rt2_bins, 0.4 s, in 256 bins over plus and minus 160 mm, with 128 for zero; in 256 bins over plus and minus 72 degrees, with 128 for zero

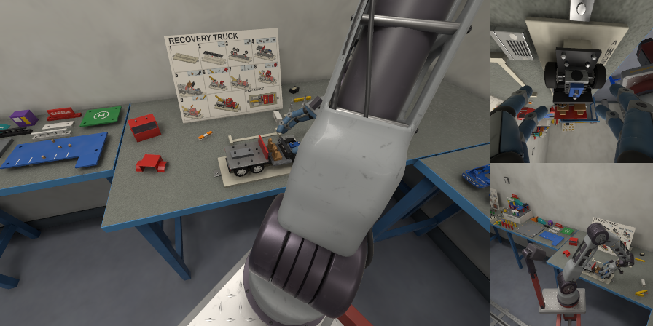R 520 -289 878, 29 62 -72, -90 43 0, 119, tips 18 -68 147, 18 67 147, -18 47 147, -18 -48 147. Base. Camera 299 133 1271, 48 -48 -73, -71 -70 0

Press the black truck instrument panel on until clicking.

0 128 129 131 112 136 127 84 128 139 128 128 117 128 128 117 128 128 138 128 128 128 128
